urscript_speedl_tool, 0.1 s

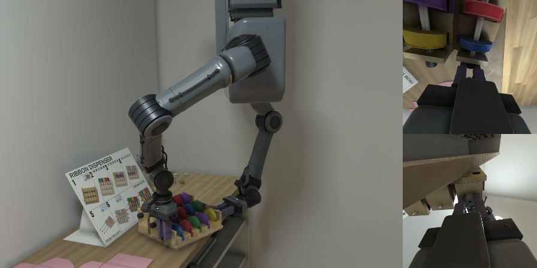R 53 625 1506, -71 0 -71, 71 10 -70, 24. L -146 622 1308, 0 100 1, 71 0 -70, 19. Base. Camera 677, -1 20 98, 100 3 0

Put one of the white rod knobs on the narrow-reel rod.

speedl(in_tool([0.000, 0.000, 0.000, 0.00, 0.01, 1.66]), a=5) # right
rq_move(255) # right
speedl(in_tool([0.000, 0.000, 0.000, 0.00, 0.00, 0.00]), a=5) # left
rq_move(255) # left
set_base([0.000, 0.000, 0.00])
